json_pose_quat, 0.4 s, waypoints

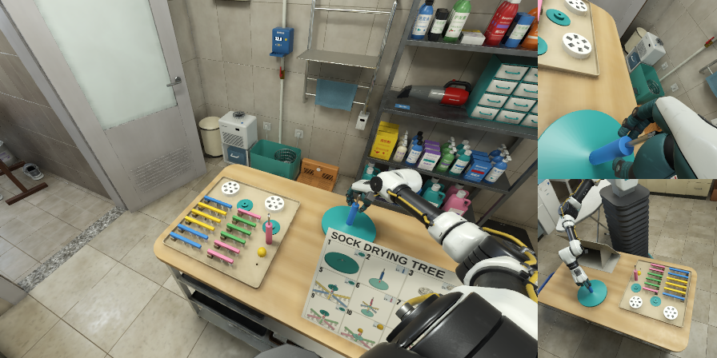R 404 -611 136, 0 0 -100, 100 -1 0, 26, tips 14 26 124, 24 67 126, 7 68 125, -10 41 59, -22 40 54. Base. Head -30 42. Camera 63 -49 790, 64 -37 -67, -50 -87 0
{"arm": {"position": [0.404, -0.611, 0.136], "rotation": [0.000, -0.712, -0.702, 0.001], "gripper": 0.026, "thumb": [0.014, 0.026, 0.124], "index": [0.024, 0.067, 0.126], "middle": [0.007, 0.068, 0.125], "ring": [-0.010, 0.041, 0.059], "little": [-0.022, 0.040, 0.054]}, "base": [0.000, 0.000, 0.000], "head": [-0.524, 0.731]}

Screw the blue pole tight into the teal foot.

{"arm": {"position": [0.404, -0.611, 0.137], "rotation": [0.001, -0.529, -0.849, 0.001], "gripper": 0.027, "thumb": [0.014, 0.027, 0.124], "index": [0.024, 0.068, 0.125], "ring": [-0.010, 0.040, 0.065], "little": [-0.021, 0.039, 0.059]}, "base": [0.000, 0.000, -0.001]}
